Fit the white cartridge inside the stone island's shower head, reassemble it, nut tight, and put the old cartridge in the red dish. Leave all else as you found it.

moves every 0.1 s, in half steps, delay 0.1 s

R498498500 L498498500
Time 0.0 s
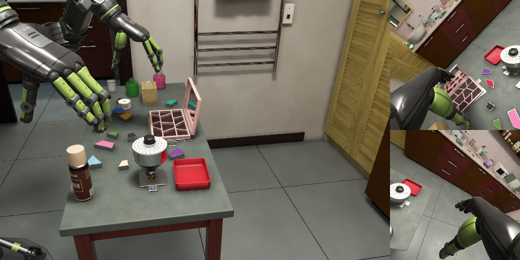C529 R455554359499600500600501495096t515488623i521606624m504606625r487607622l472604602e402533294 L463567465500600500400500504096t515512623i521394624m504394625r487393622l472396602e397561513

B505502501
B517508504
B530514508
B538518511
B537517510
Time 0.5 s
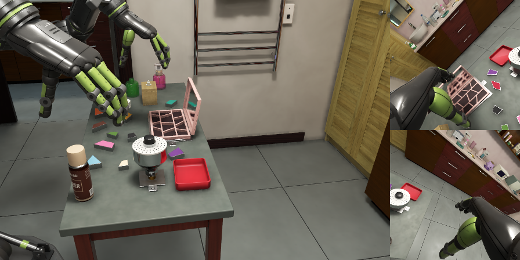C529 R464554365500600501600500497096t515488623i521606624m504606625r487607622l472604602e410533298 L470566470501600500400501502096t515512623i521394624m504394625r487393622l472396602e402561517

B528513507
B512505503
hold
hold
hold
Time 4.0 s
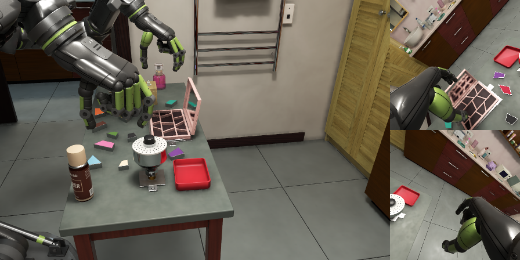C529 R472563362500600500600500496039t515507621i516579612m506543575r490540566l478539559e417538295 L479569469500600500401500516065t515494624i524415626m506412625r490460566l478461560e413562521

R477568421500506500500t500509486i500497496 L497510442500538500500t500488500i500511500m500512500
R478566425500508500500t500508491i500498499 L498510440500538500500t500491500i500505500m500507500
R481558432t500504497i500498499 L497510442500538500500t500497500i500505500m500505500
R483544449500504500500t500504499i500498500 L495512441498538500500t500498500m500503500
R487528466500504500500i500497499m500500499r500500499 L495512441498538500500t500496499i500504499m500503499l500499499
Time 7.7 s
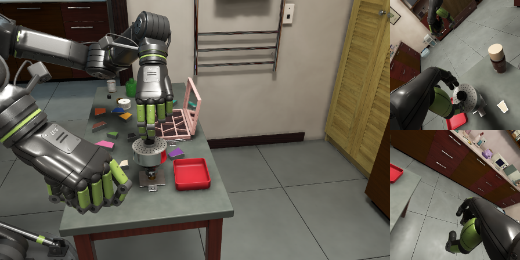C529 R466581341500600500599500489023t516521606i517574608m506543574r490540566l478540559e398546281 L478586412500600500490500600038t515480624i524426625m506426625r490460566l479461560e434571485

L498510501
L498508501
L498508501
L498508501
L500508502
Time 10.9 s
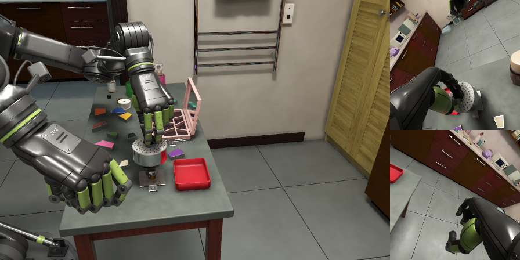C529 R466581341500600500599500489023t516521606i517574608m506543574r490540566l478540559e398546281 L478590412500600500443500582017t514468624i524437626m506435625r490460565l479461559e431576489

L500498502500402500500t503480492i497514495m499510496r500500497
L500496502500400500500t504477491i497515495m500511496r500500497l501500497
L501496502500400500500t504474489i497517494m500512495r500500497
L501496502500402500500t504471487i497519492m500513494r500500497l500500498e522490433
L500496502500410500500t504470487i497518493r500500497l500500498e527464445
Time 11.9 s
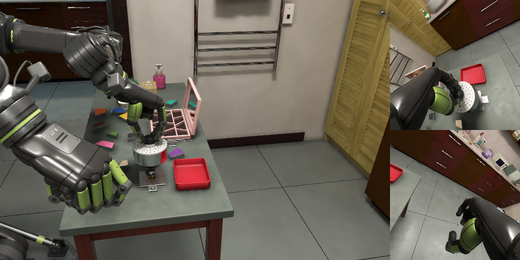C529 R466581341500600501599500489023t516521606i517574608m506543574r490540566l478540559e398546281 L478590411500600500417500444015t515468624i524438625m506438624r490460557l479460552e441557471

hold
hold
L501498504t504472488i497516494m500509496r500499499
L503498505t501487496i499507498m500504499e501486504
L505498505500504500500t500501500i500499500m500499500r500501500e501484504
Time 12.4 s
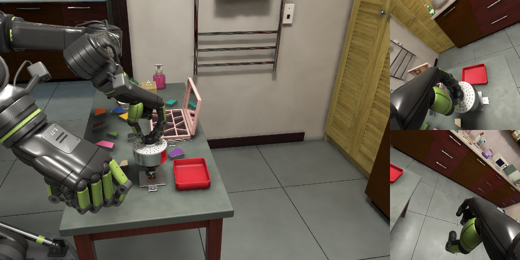C529 R466581341500600500599500489023t516521606i517574608m506543574r490540566l478540559e398546282 L478590411500600500419500441015t516468624i524438625m505438624r490458556l478459551e442553470

L505498505500508500500t500502500i500497500m500497500r500501501e500486508
L508500502500512502500t500502499i500494500m500495500e500482508
L513500497498512501500t500506499i500491500m500492500r500500503l500501501e501480506
L520500494498512500500m501493501r500501504l500502505e501474504
L526500496500512500500t500502500r500500507e500472502
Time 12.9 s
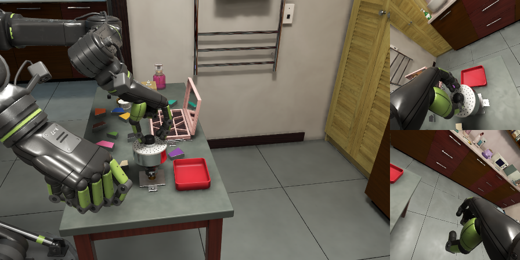C529 R466581341500600500599500489023t516521606i517574608m506543574r490540566l478540559e398547282 L481590411501600500414501448036t514481624i524430625m506430625r490460559l478460553e442546472

L530498505500512502500t501499500r500500505e498470508
L532498514498510501500t501496500i499499500m500499500l501500502e498482516
L520500529498510500500t500492500r500500502e496496528
L505500538500512500500t497490500l500500502
L484502535500512500500t492491499l500500502
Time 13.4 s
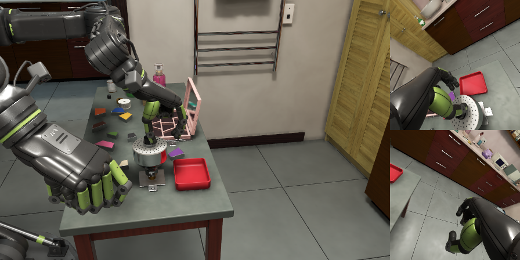C529 R466582341500600501599500489023t516521606i517574608m506543574r490540566l478540559e397546281 L488590414501600500410500456035t525479624i523428625m506428625r490460565l479461558e441542477

L467502525500512500500r500500501
L461502501500514502500t490503500l500500501
L463500481500512502500t494505501
L481498467500512500500t497505501
L498498463500512500500t500505501
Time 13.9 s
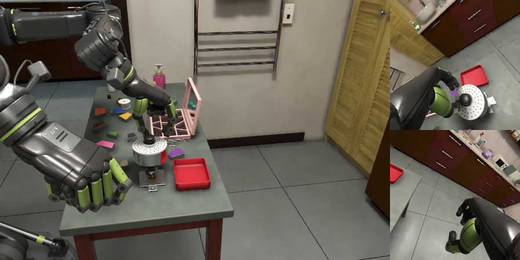C529 R466581341500600500599500489023t516521606i517574608m506543574r490540566l478540559e397546281 L481590414500600500406500466032t508475624i523428625m506428625r490460566l478461559e440543480

L517498469500510500500t504504501
L531498481498510500500t508501500
L535498500498510500500t509496500
L532498520500510500500t508491500
L519498535500510500500t503488499
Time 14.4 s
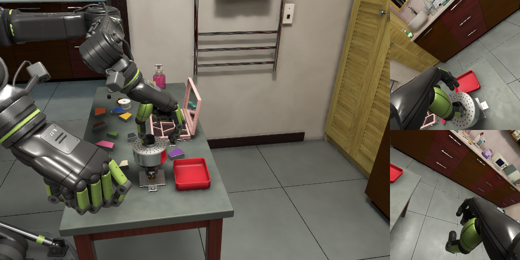C529 R466581341500600501599500489023t516521606i517574608m506543574r490540566l478540559e397546281 L487590410500600500403500475045t520488625i523428625m506428625r490460566l478461559e441543478

L501498541500510498500t498487499
L480498534500510498500t493490499
L467498525500510500500t486494499
L462498504500512502500t483504501
L466502480501514502500t485512502
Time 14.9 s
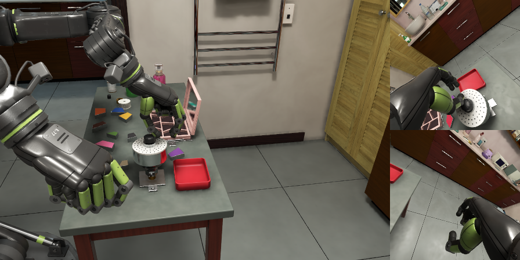C529 R466581341500600500599500489023t516521606i517574608m506543574r490540566l478540559e398545281 L483590416500600499401500483018t517461620i523428625m506428625r490460566l478461559e439543486

L482500461502514500500t491518504
L500500457500514500500t498520504
L520502468498512500500t505516503
L532502485498510500500t511506502
L535500508500510500500t513497501
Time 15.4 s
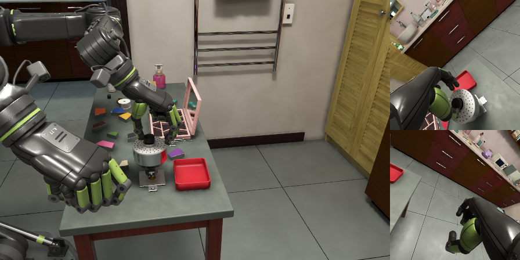C529 R466581341500600500599500489023t516521606i517574608m506543574r490540566l478540559e397546281 L483590408500600500400500493048t503491624i523428625m506428625r490460566l478461559e440544482

L527500525500510500500t513489501
L512500538499510498500t508482500
L495500540499510498500t500477500
L481502530500510498500t496474499
L476502515500510498500t490472498
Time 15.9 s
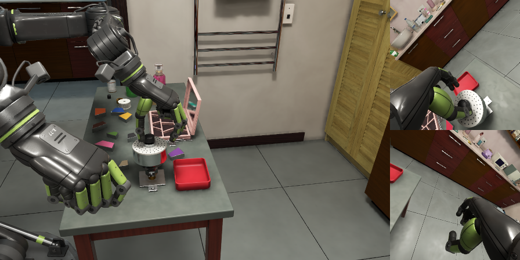C529 R466581341500600501599500489023t516521606i517574608m506543574r490540566l478540559e397546281 L484589413499600500400499504048t525492625i523428625m506428625r490460566l478461559e438545489

L479500493t490473497
L486498474t493478496
L504498466t497483496e512494468
L522496468t503486497
L537494484t506485497
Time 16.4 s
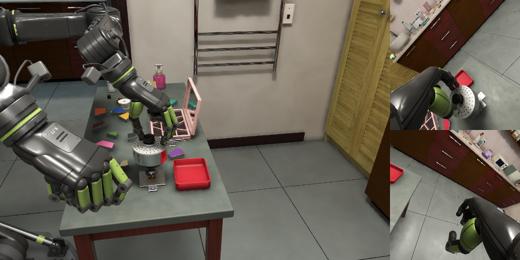C529 R466581341500600500599500489023t516521606i517574608m506543574r490540566l478540559e398546281 L481590408499600500400499507037t511480624i523428625m506428625r490460566l478461559e439544485

L544496506t505482497
L534498529
L513498540t499502501
L487496536t499512502
L470496524t499514502
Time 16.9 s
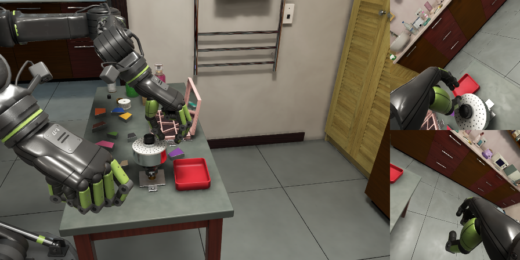C529 R466581341500600500599500489023t516521606i517574608m506543574r490540566l478540559e398546281 L487590413500600500400500507025t515468623i523428625m506428625r490460566l478461559e438545488

L464496506
L462500489t501512502
L467500482t503509502
L475498486t503505501e504494491
L483498494t501500500
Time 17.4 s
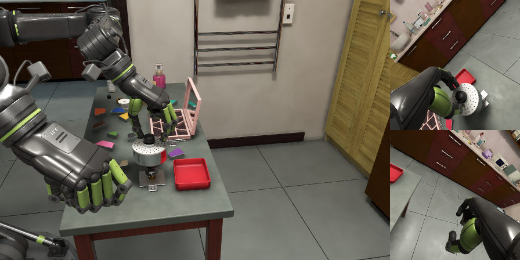C529 R466581341500600501599500489023t516521606i517574608m506543574r490540566l478540559e397546281 L479590412500600500400500507039t515482625i523428625m506428625r490460566l478461559e438544489

L490498498t500493500i500505500m500505500
L496498499500492500500
L498498500500484500500t499494500i500505500m500505500
L498498501500482500500t499494500i500505500m500505500
L498498501500482500500t500495500i500505500m500505500
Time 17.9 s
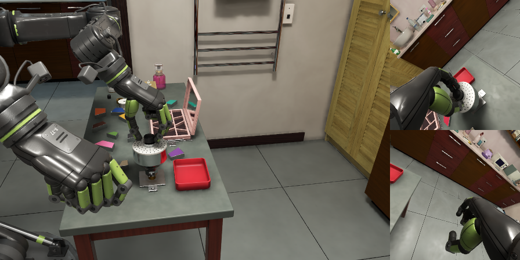C529 R466581341500600501599500489023t516521606i517574608m506543574r490540566l478540559e398546281 L478590411500600500400500498024t515474625i523434625m506434625r490460566l478461559e439544486

L500498502500482500500t500494500i500505500m500505500
L498498501500482500500t500495500i500499500m500499500
L498498501500482500500t500496499i500502499m500502499
L498498501500480500500t501489496i499507498m500506497r500500498l501500499
L500498502500474500500t502483494i499511497m500510496r500500497l501500497
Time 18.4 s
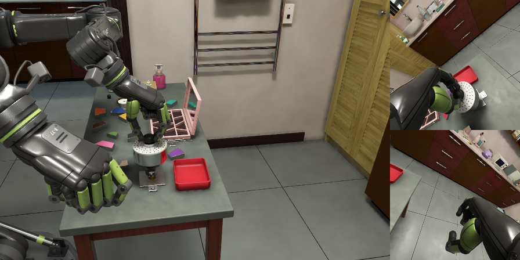C529 R466581341500600500599500489023t516521606i517574608m506543574r490540566l478540559e398546281 L478590411500600500402500480018t515469625i524436625m506437625r490460566l479461559e440544482

L500498502500466500500t502481493i498511497m499510496e509496469
L498496501500466500500r500500497l501500497
L498492501502468500500r500500497e505482468
L498492501502470500500t501482494i499511497l500500498e504472472
L500492502500472500500r500500497l500500498e502466474
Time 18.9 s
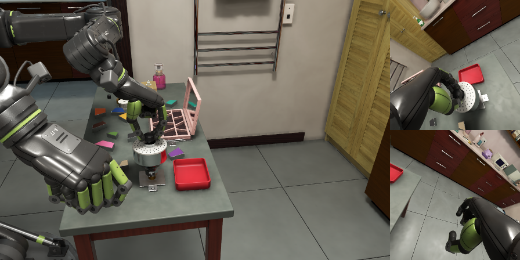C529 R466581341500600500599500489023t516521606i517574608m506543574r490540566l478540559e398546281 L478589411500600500411500454016t516468624i523436625m505438625r491460561l480461555e441543476

L500494502500482500500
Lr499499497l500499498
hold
hold
L496486509500502500500r500499499l500499499e498482510
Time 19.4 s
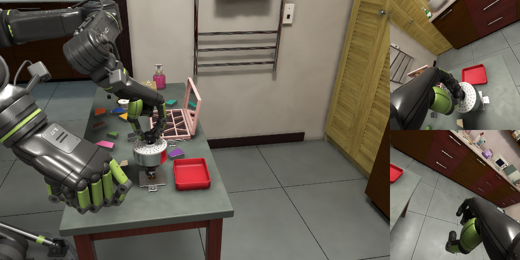C529 R466581341500600500599500489023t516521606i517574608m506543574r490540566l478540559e398547282 L478588411500600500416500445015t515468624i524437626m505438625r490459558l479460552e442538472

R499498504t500498500i499502500 L491476521500504500500e493460521
R500498518500498500500 L481480547499508498500e486466552
R503500540500496500500 L469494573500514500500i498511496r500499499l500499499
R509500566500494500500 L465496590500516500500
R515502586500490500500 L463498596500518500500
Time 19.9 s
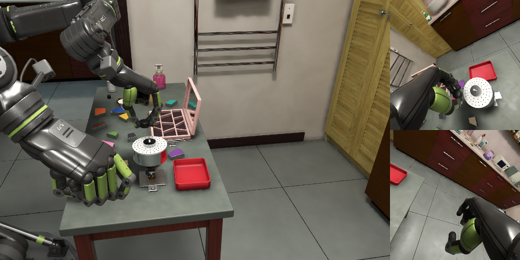C529 R467581346500600501600500491026t516519606i516575608m506543574r490540566l478540559e401547283 L473585423500600500412500452015t515468624i524437625m505438625r490458556l478458551e439533483

R516504598498488500500 L461498598500518502500
R515502604498488500500 L459498597500518502500e435500610
R515502604500490500500 L459498595500518500500
R517502605500490498500 L459498595500518500500
R517504605500488498500 L459500595500518500500
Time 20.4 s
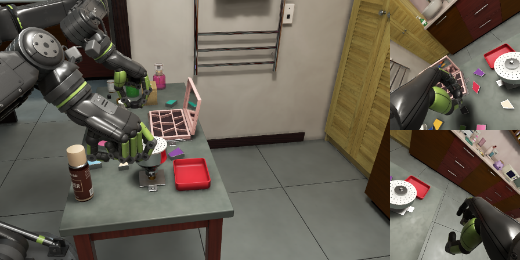C529 R471583373499600500600501501026t516519606i516575608m506543574r490540566l478540559e420548299 L463585449501600500405500467015t515468624i524437625m505438625r490458556l478458551e423534513

R517504605500488498500 L461502596500518500500
R515504604500488500500 L463518590500518502500
R515504602500488500500 L467540579500518502500
R515506596502488499500 L477568554e421526539
R514510581502490499500 L485586529
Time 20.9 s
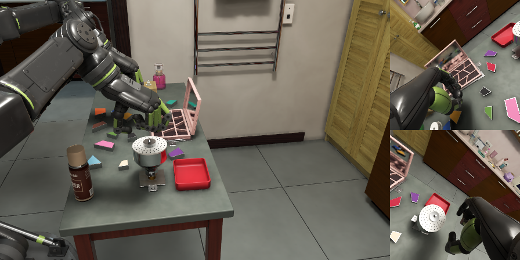C529 R476585402500600499599500513026t516519606i516575608m506543574r490540566l478540559e435548322 L453592472500600499401500483015t515468624i524437625m505438625r490458556l478458551e394541535

R509522551 L492590508
R504528519 L498584501
R499518504 L499564498500500498500
L497540497
L499518498
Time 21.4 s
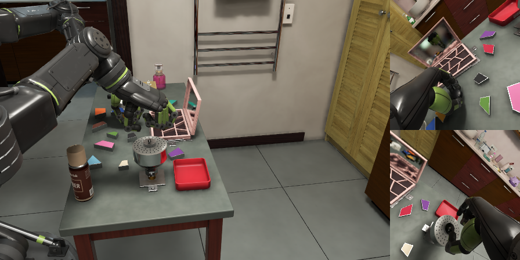C529 R478590412500600500599500516026t516519606i516575608m506543574r490540566l478540559e438550332 L452614475500600500401500484015t515468624i524437625m505438625r490458556l478458551e391548536

hold
hold
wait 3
R499498496 L499496496
R499498494
L499496496
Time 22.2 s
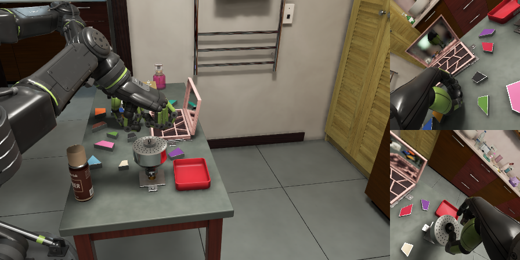C529 R478590411500600500599500516026t516519606i516575608m506543574r490540566l478540559e438550331 L452615474500600500401500484015t515468624i524437625m505438625r490458556l478458551e391548536

hold
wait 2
L498502500
L498506500t500482494i497512496m501508497r500499500
L498508500
L499508498
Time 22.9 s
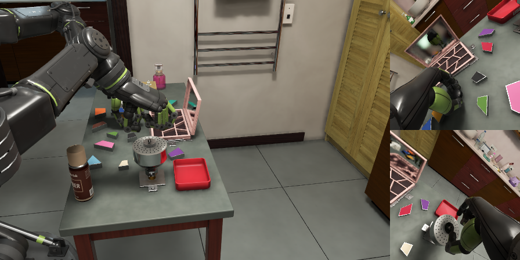C529 R478590411500600500599500516026t516519606i516575608m506543574r490540566l478540559e438550331 L452616474500600500401500484016t515468624i524437625m506438625r490457556l478458551e392549536

L499508498
L499498498
L498498500
hold
Lt503481494i498511496
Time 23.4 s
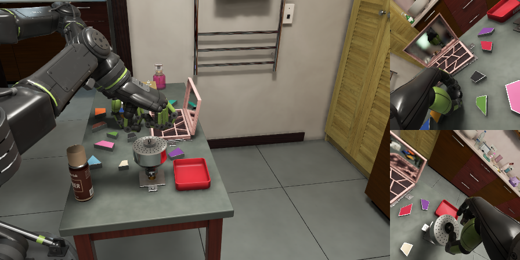C529 R478590411500600500599500516026t516519606i516575608m506543574r490540566l478540559e438550331 L452617474500600500401500484016t514469624i523437625m507437625r490457556l478458551e392549536

hold
hold
Ri500499500
R497498495t500501500i500498500
R494500492t500506499i501494498m500500498r500501498l501500499
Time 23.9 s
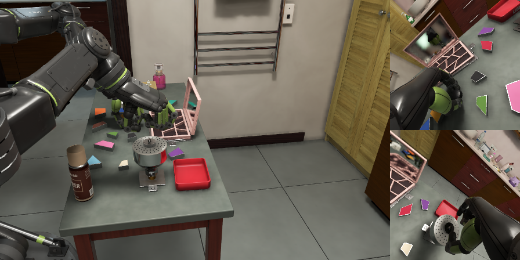C529 R478590411500600500599500516025t516519606i516575608m506543574r490540566l478540559e438550331 L452617474500600500401500484016t514469624i523437625m507438625r490457556l478458551e392549536

R492500490t500502500i500498500m500500499r500500499l501500500
R496504493t500499500i500502500m500500501r500500501
R497508497m500500501r500500501
R499510498
R499508498
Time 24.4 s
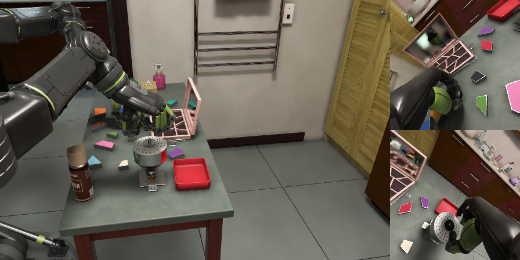C529 R477592410500600500599500516024t516520606i517574607m506543574r490540566l479540559e437551330 L452617474500600500401500484016t514469624i523437625m507438625r490457556l478458551e392549536

R499508498
R498508500
R498508500
R498508500
R499508498
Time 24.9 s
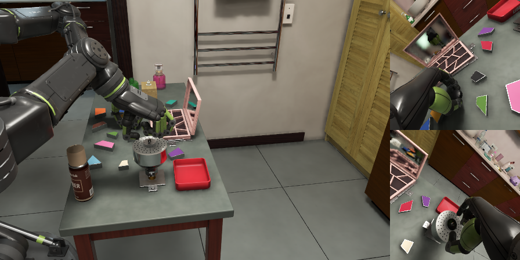C529 R477594410500600500599500516024t516520606i517575607m506543574r490540566l479540559e437553330 L452617474500600500401500484016t514469624i523437625m507438625r490457556l478458551e392549536

R499510498
R499510498
R498510500
R500508500
R500508500
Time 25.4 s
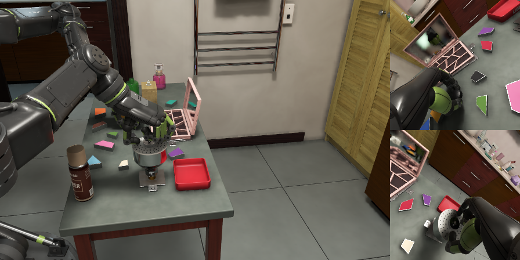C529 R477598410500600500599500516024t516520606i517575607m506543574r490540566l479540559e437554330 L452617474500600500401500484016t514469624i523437625m507438625r490457556l478458551e392549536

R499508498 Lt504481494
R499508498
R499498498i500500501
Rt500500501
hold
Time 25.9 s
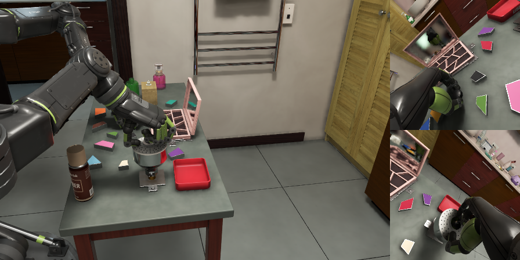C529 R477598410500600500599500516024t516520606i517574607m506543574r490540566l479540559e437554330 L452617474500600500401500484016t516469624i523437625m507438625r490457556l478458551e392549536

hold
Ri499500501
Lt501481494i499511497
Rt501502500i500498501 Lt500485495i499509497m499506497
R496500499t500502499i500498499 Lt500494498i500503499m500502499
Rt501504499i501495499m500500497r500500497l500500498 Lt500501500i500499500m500499500
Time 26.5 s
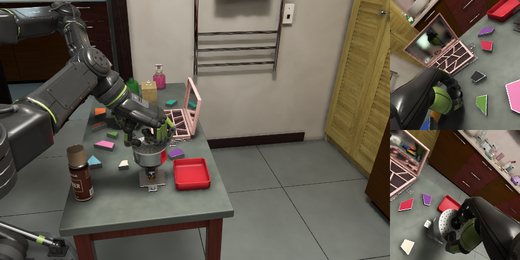C529 R477598410500600500599500516023t517521607i516573608m506543574r490540566l479540559e437554330 L452617474500600500401500484016t516469624i523437625m506438625r490457556l478458551e392549536

R496500499t500506498i501493498 L498496500t500503500i499497500m501497500
Rm500500497r500500497l500500497 Lt500505500i499495500m500495500
R498500500t500505499i500496499m500500497r500500497 L500494500t500508500i500492500m500492500r500502504l500501501
R498500500i501496499m500500497l501501498 L499490498t499506500i501495500r500501504l501502505
Rt501504500m500500497r500500497l501501498 L499478498t499503500i501498500r500503504l500502504
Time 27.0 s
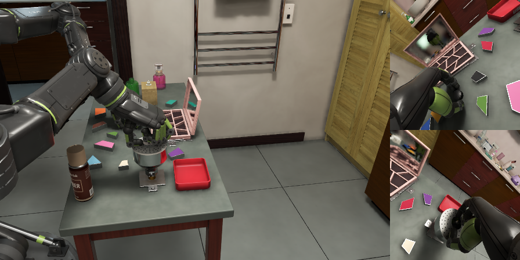C529 R477599410500600500599500516014t516527605i517567606m506543569r490540562l479540556e437555330 L452616475500600500401500484031t516476624i523429625m507431625r490458558l478459551e392549536

R499500498t501504500i501495500m500500497l500500498 L499462498r500501505l501502506
Rt501505499i500495499m500500497r500500497l500500498 L498442500r500501505
Ri500494499m500500497l500500498 L500424500r500499503l501500504
Rt501506499m500500497r499501498l500501498 L502416499t500499500r500500502
Rm500501498 L508416502l500500501
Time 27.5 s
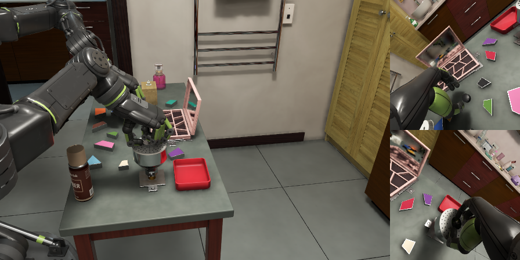C529 R477598410500600500599500516013t517527606i517567607m506544564r490540558l479541552e437555330 L452600474500600500401500483034t515478624i524429625m507429625r490460565l479461559e389545537

L521420507
Ri501494498m500501499r500501499l500501499 L538424515
L555436521502498500500
L564452525e526482487
Rr500502499 L557470520e521484490
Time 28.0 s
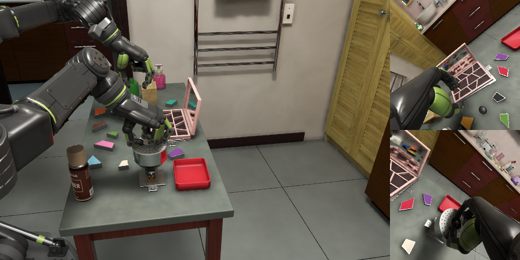C529 R477598410500600500599500516013t517527606i517567607m506545563r490542556l478542551e437555330 L462583478500600500402500483033t515477624i524429625m507429625r490460566l479461560e391541536

L540484513
L521492507
hold
L498498500500498500500
hold
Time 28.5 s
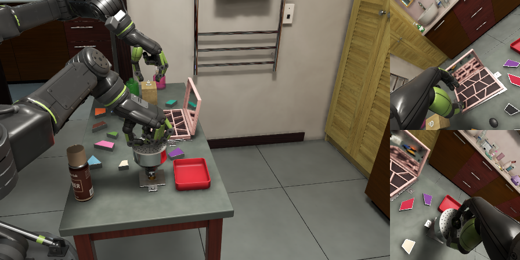C529 R477598410500600500599500516013t517527606i517567607m506545563r490543556l478542551e437555330 L469580481500600500402500483033t515477624i524429625m507429625r490460566l479461560e394538534

R499500498
R499488498
R499472498t500505498i501495498
R497454497 L499496498
R496448493t500503499i501496499
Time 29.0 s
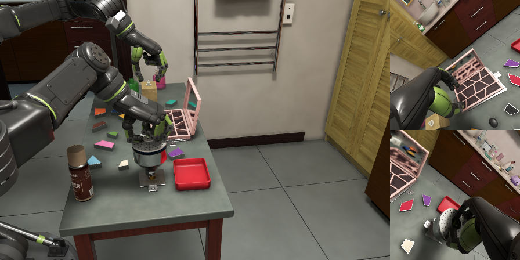C529 R477593410500600500599500516013t517527606i517567607m506545563r490543556l478542551e437552330 L469580482500600500402499482033t515477624i524429625m507429625r490460566l479461560e394538534

R493456476500498500500t500501500i500498500m500500502r500499501l501499501
R490466456500494500500m500499503r500499503l501499502
R483482430500492500500m500499504r500499503l501499503
R480500411500490500500r500499503
R479532415500490500500
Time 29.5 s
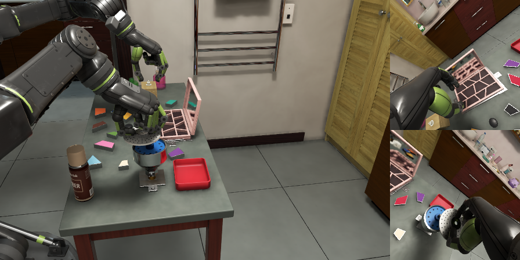C529 R474587396500600500598500521014t517527607i517567608m506544567r490542559l479541554e432549316 L469580481500600500402500482033t515477624i524429625m507429625r490460566l479461560e395538534

R483560430500492500500
R489584458
R496596483
R499596496
R499590498
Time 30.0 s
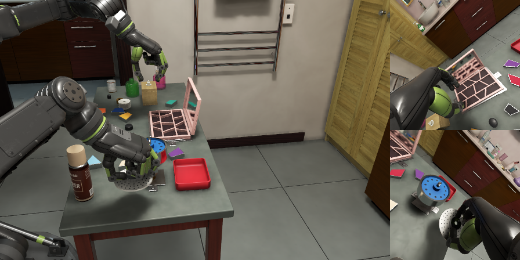C529 R472609386500600500597500525014t517527607i517567608m506544567r490541560l479541554e424560306 L469580481500600500402500482033t515477624i524429625m507429625r490460566l479461560e394538534

R498570500500500500500
R498546500
R498528500
R498518500
R499508498
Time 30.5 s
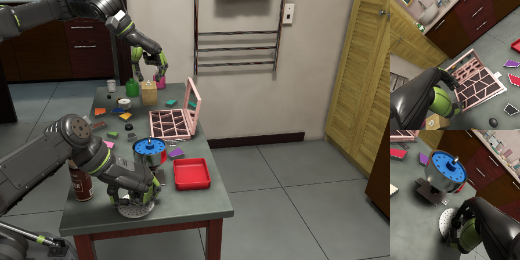C529 R471622386500600500597500525014t517527607i517567608m506544567r490541560l479541554e423566307 L469580481500600500402500482033t515477624i524429625m507429625r490460566l479461560e394538534

R499502498
Rt500503499i501497499m500500501
Ri501496499m501500500r500500499
Ri501497499m500500499
R498498500t500501500i500499500m500500499
R498494500t500499500i499501500r500500501
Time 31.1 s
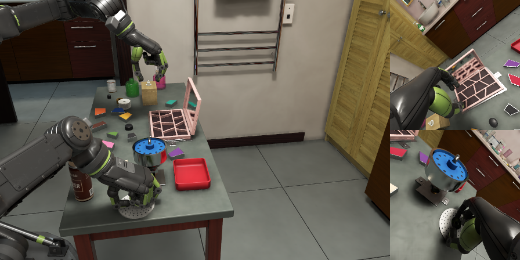C529 R471622386500600500597500525013t517527606i518567607m506544567r490541559l479541554e423566307 L469580481500600500402500482033t515477624i524429625m507429625r490460566l479461560e395538534

R499492498t500496500i499503500
R499490498t499494502i499505500m500500501
R499478498t499494500i499506500m500500504r500500502l500499502
R498462500m500500505l500498503
R498440500t500499499m500500505r499500503
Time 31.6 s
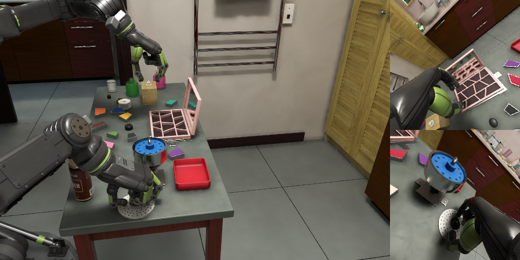C529 R471619386500600500597500525023t516520607i516573608m506544569r491541561l479540555e423564306 L469580481500600500402500482033t515477624i524429625m507429625r490460566l479461560e395538534

R498422500m500500504l500499502
R498412500r500500502l500500502
R500410502i500499500r500500502
R501414513l500500502
R504420528500502500500t501504500i501495500r500499502
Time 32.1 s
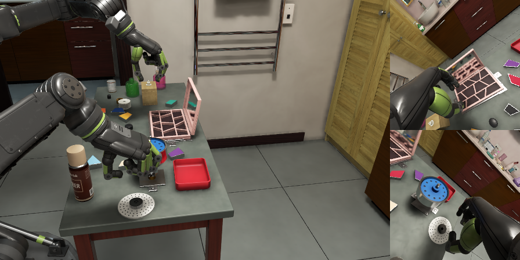C529 R472600386500600500597500525024t516520606i516574608m506544574r490541564l478539558e425555306 L469580481500600500402500482033t515477624i524429625m507429625r490460566l479461560e395538534

R512438556500506500500
R518462582500510500500t500501500i500499500 L498498500
R518492590500512500500t500502499i500498499m500500499r500500499l501500499
R516512582500510500500t500501500i500499500m500500501r500501500l501500500
R510526552i500498500m499500500r500500499
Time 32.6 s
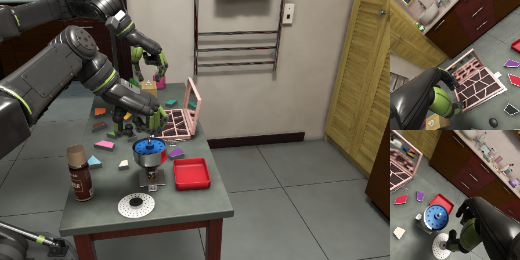C529 R476588405500600500598500518018t517524606i517569607m506544574r490540566l479539559e437549327 L469580482500600500402500482033t515477624i524429625m507429625r490460566l479461560e395538534

R504532519500502498500i500501500m500500501r500500501
R500522502i500501500
hold
hold
hold
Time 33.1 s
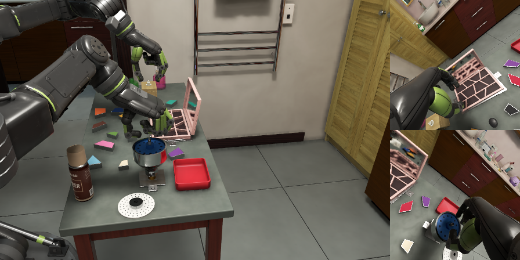C529 R477593410500600500599500516018t517524606i517570607m506544575r490540566l479539560e438551330 L469580481500600500402500482033t515477624i524429625m507429625r490460566l479461560e395538534

R499510498
R499520496
R499524496
R499522496
R499520498
